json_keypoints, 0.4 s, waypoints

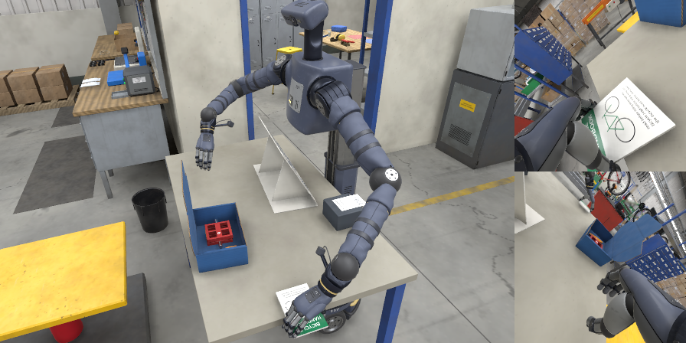R 492 -105 954, 18 5 -98, 21 97 9, 52, tips 15 13 124, 21 80 126, 4 80 125, -12 81 121, -28 83 109. L 355 669 812, 2 1 -100, -100 -4 -2, 96, tips 16 13 122, 21 -108 123, 4 -99 125, -12 -102 121, -28 -98 106. Base. Camera 634 1272 1720, -22 -83 -51, -96 28 -5
{"right": {"points": [470.3, -111.4, 1071.8, 484.7, -140.5, 950.8, 500.2, -70.4, 957.2], "thumb": [15.2, 13.4, 124.3], "index": [20.6, 80.4, 125.5], "middle": [4.3, 80.4, 125.1], "ring": [-12.4, 81.0, 121.4], "little": [-27.6, 82.7, 109.1]}, "left": {"points": [352.8, 668.5, 932.3, 297.1, 666.7, 811.3, 413.0, 671.7, 813.4], "thumb": [15.6, 13.3, 121.7], "index": [20.7, -108.1, 123.2], "middle": [3.6, -98.7, 125.2], "ring": [-12.4, -102.3, 121.0], "little": [-27.5, -98.3, 105.5]}, "base": [0.0, 0.0, 0.000]}

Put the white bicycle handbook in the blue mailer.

{"right": {"points": [470.5, -111.3, 1071.8, 484.8, -140.5, 950.8, 500.3, -70.4, 957.2], "thumb": [15.3, 13.2, 124.3], "index": [20.5, 81.0, 125.2], "middle": [4.3, 80.3, 125.1], "ring": [-12.9, 81.3, 121.9], "little": [-27.6, 82.6, 109.3]}, "left": {"points": [357.0, 659.1, 992.8, 306.4, 657.7, 871.7, 412.5, 662.3, 874.0], "thumb": [13.9, -6.2, 124.9], "index": [20.6, -93.8, 127.5], "middle": [4.4, -91.2, 126.1], "ring": [-12.1, -95.0, 122.5], "little": [-27.5, -98.3, 105.7]}}
